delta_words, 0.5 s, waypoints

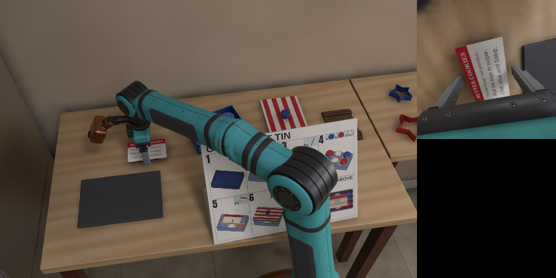R -240 1060 864, 0 100 0, 14 0 -99, 98. Base. Camera 1088, -3 76 65, 100 3 0

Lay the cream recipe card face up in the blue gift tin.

R up 4 tipaway 0 close 22 B500500500
